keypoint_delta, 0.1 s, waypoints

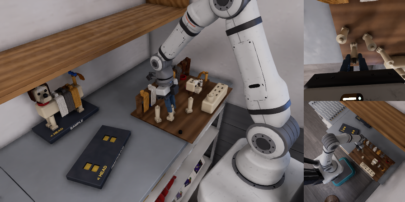R 74 605 759, 20 97 -14, 56 0 83, 22. Base. Camera 699, -1 60 80, 100 2 0

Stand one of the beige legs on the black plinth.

R491490481516498513497498501 B500500500
